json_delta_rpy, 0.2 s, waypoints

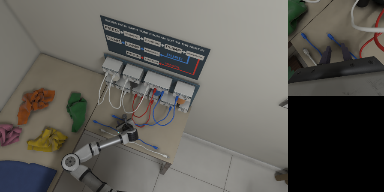R 726 184 52, 49 51 -71, 72 -69 0, 32. Base. Camera 302 -85 1535, 39 10 -91, 24 -97 -1

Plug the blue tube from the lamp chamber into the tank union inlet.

{"arm": {"position": {"x": 4.8, "y": 5.4, "z": -3.0}, "rotation": {"roll": 0.0, "pitch": 0.0, "yaw": -0.5}}}
